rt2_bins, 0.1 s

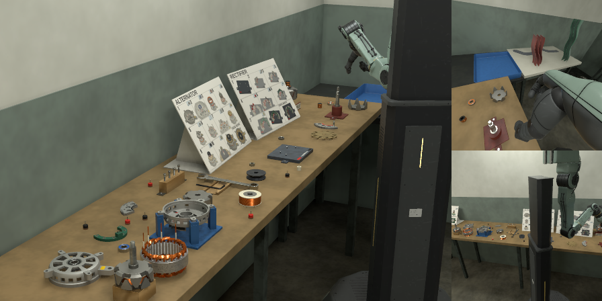R 575 60 234, 41 18 -90, 30 -95 -5, 39, tips 20 14 145, 21 92 135, 8 53 90, -14 48 80. Base. Camera -2468 814 884, 95 -5 -32, -5 -100 0

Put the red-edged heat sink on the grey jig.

0 126 131 125 126 130 142 188 129 129 126 129 127 126 128 128 128 128 128 128 128 128 128
